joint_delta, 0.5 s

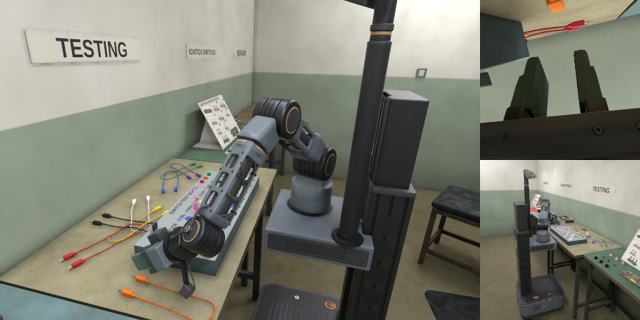R joints -68 47 88 -77 56 -51, 415 466 71, 84 -7 -53, 11 99 5, 29. Torso joints 434. Base. Camera 35 958 532, 27 -90 -34, -96 -29 2

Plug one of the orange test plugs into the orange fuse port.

R499543480450503515500 B500500500
